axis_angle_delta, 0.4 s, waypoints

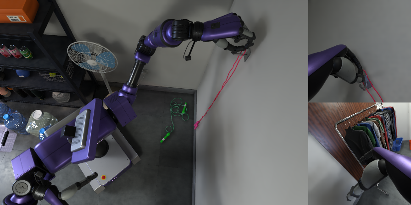R 530 -47 1234, 30 84 -46, 94 -35 -3, 168, tips 26 -19 216, 37 182 218, 7 183 219, -22 184 213, -49 181 180. L 478 946 1576, 56 58 -59, -41 -42 -81, 0, tips 30 -71 197, 33 -91 199, 11 -79 110, -18 -76 98, -39 -73 89. Camera 701 188 2328, -33 26 -91, 63 78 0

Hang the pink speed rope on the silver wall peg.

right position: -0.1 0.1 0.0; rotation: 0.08 -0.03 1.00 0.1; thumb: 0.0 0.0 0.0; index: 0.0 0.0 0.0; middle: 0.0 0.0 0.0; ring: 0.0 0.0 0.0
left position: 0.5 -0.5 -3.8; rotation: 0.70 -0.72 0.01 0.6; thumb: 0.1 -2.2 -1.1; index: 0.3 2.1 -1.3; middle: 0.0 0.1 0.0; ring: 0.0 -0.1 0.0; little: 0.1 0.0 0.0
